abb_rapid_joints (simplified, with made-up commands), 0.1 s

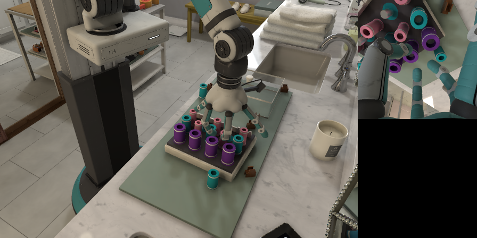R joints 0 36 98 0 46 78, 618 2 156, 0 0 -100, 21 -98 0, 37, tips 0 -27 146, 107 -35 134, 15 21 147, -16 21 147, -104 -34 137. Torso joints 771. Base. Camera 971 -501 672, -57 54 -62, 69 73 0
MoveAbsJ [0.0,35.8,98.0,0.2,46.1,77.9], v10, fine, tool0;
g_MoveTo 36.9;
Set_thumb [0.0,-26.5,146.2];
Set_index [107.5,-34.8,133.8];
Set_middle [15.4,21.5,146.6];
Set_ring [-15.7,21.3,146.6];
Set_little [-104.2,-34.1,136.7];
Set_torso [771.0];
Set_base [0.0,0.0,0.0];

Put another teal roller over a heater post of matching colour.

MoveAbsJ [3.0,39.2,94.1,0.2,46.7,66.4], v300, fine, tool0;
g_MoveTo 38.8;
Set_thumb [0.0,-27.0,146.2];
Set_index [112.3,-36.8,130.3];
Set_middle [15.7,22.0,146.6];
Set_ring [-16.5,21.5,146.7];
Set_little [-111.6,-36.6,129.9];
Set_base [0.1,0.0,0.0];
